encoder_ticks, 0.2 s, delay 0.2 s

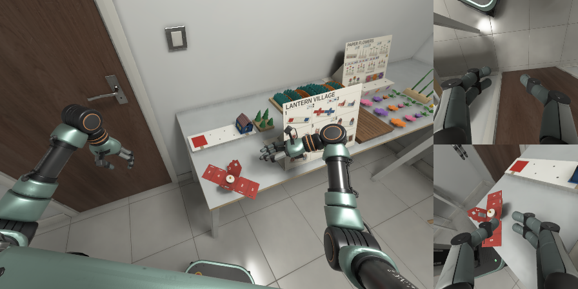R joints 25 12 85 67 -101 41, 547 -126 120, 2 81 -59, 90 -27 -33, 22, tips 0 -20 145, 12 19 147, -12 19 146. L joints 10 50 109 54 -112 -55, 432 426 112, -1 0 -100, -32 95 0, 49, tips 0 34 145, 12 -33 146, -12 -33 147. Torso joints 700. Base. Camera 132 13 657, 64 8 -77, 13 -99 0
2336,2187,3010,2815,898,2514,22,0,-20,145,12,19,147,-12,19,146,2157,2612,3291,2661,778,1417,49,0,34,145,12,-33,146,-12,-33,147,700,0,0,2048

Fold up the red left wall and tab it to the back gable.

2335,2190,3010,2818,899,2513,22,0,-20,146,12,18,146,-12,19,147,2158,2609,3293,2657,773,1418,50,0,34,145,12,-32,146,-12,-32,147,700,7,10,2082
